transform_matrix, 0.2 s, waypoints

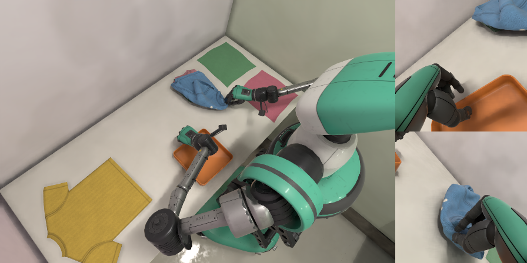R 417 -184 40, 39 16 -91, 78 47 41, 0, tips 15 35 124, 17 50 125, 6 45 63, -10 43 56, -22 42 51. L 401 109 49, 6 -8 -100, -100 6 -6, 16, tips 15 -25 124, 15 -69 125, 7 -43 74, -10 -40 66, -21 -39 60. Base. Camera 126 471 992, 26 -39 -88, -71 -69 10
right matrix: -0.495 0.779 0.385 0.417 0.867 0.471 0.161 -0.184 -0.056 0.414 -0.909 0.040; gripper: 0.000; thumb: 0.015 0.035 0.124; index: 0.017 0.050 0.125; middle: 0.006 0.045 0.063; ring: -0.010 0.043 0.056; little: -0.022 0.042 0.051
left matrix: -0.064 -0.996 0.058 0.401 -0.995 0.060 -0.077 0.109 0.073 -0.062 -0.995 0.049; gripper: 0.016; thumb: 0.015 -0.025 0.124; index: 0.015 -0.069 0.125; middle: 0.007 -0.043 0.074; ring: -0.010 -0.040 0.066; little: -0.021 -0.039 0.060
base: 0.000 0.000 0.000

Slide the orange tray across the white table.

right matrix: -0.496 0.783 0.376 0.417 0.867 0.472 0.161 -0.183 -0.051 0.406 -0.912 0.040; thumb: 0.018 0.067 0.110; index: 0.024 0.018 0.107; ring: -0.010 0.044 0.055; little: -0.021 0.041 0.052
left matrix: -0.077 -0.995 0.063 0.399 -0.994 0.071 -0.085 0.108 0.080 -0.069 -0.994 0.035; thumb: 0.014 -0.025 0.125; middle: 0.006 -0.043 0.075; little: -0.021 -0.039 0.059
base: 0.000 -0.001 -0.001
